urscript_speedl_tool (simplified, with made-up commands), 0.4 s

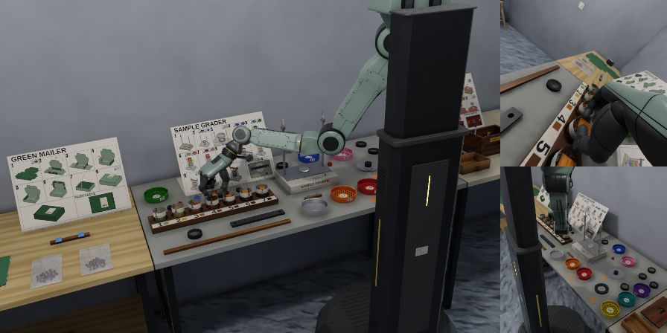R -201 882 1634, -11 99 -6, -90 -13 -41, 5, tips 23 37 129, 24 70 131, 8 53 87, -14 49 77. Base. Camera 957, -3 42 91, 100 6 0

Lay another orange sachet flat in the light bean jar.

speedl(in_tool([-0.009, 0.017, 0.009, -0.03, 0.00, 0.02]), a=5)
rq_move(247)
set_thumb([0.000, 0.000, 0.000])
set_index([0.000, 0.000, 0.000])
set_middle([0.000, 0.000, 0.000])
set_ring([0.000, 0.000, 0.000])
set_base([0.000, 0.000, 0.000])
